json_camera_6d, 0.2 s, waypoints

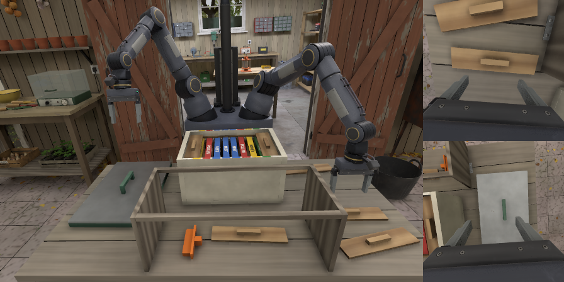R -339 -84 910, 4 98 18, -100 3 6, 92. L 503 177 840, 5 93 36, -100 3 6, 104. Base. Camera 639, -5 -90 -43
{"right": {"position": [-0.339, -0.084, 0.910], "rotation": [-0.049, 0.185, -0.982, -0.998, 0.034, 0.056], "gripper": 0.092}, "left": {"position": [0.503, 0.177, 0.840], "rotation": [-0.045, 0.366, -0.929, -0.998, 0.027, 0.059], "gripper": 0.104}, "base": [0.000, 0.000, 0.000]}

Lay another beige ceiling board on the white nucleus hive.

{"right": {"position": [-0.339, -0.084, 0.910], "rotation": [-0.049, 0.185, -0.982, -0.998, 0.034, 0.056], "gripper": 0.092}, "left": {"position": [0.503, 0.203, 0.837], "rotation": [-0.045, 0.366, -0.929, -0.998, 0.027, 0.059], "gripper": 0.104}, "base": [0.001, 0.000, 0.000]}
